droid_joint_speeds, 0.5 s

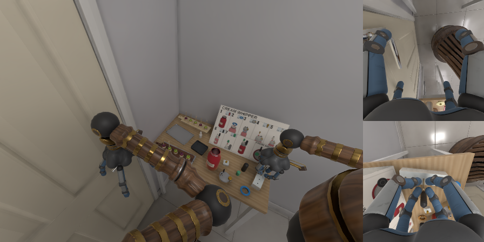R joints 101 88 -114 126 73 -72 -62, 396 -542 81, 0 0 -100, 0 100 0, 21, tips 0 -21 179, 20 0 179, 0 20 179, -20 0 179. L joints 106 -63 -98 136 -76 -115 33, 471 160 221, 0 0 -100, 0 -100 0, 195, tips 0 110 179, 110 0 179, 0 -110 179, -110 0 179. Torso joints 412. Base. Camera 116 -21 812, 72 -13 -68, -19 -98 0

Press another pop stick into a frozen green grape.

[-0.01, -0.02, -0.06, -0.02, -0.05, 0.04, 0.01, 0.97, 0.000, 0.013, 0.001, -0.016, 0.000, 0.000, 0.000, -0.015, 0.001, 0.016, 0.000, 0.000, 0.00, 0.00, 0.00, 0.00, 0.00, 0.00, 0.00, 0.00, 0.000, 0.000, 0.000, 0.000, 0.000, 0.000, 0.000, 0.000, 0.000, 0.000, 0.000, 0.000, 0.000, 0.000, 0.000, 0.000]
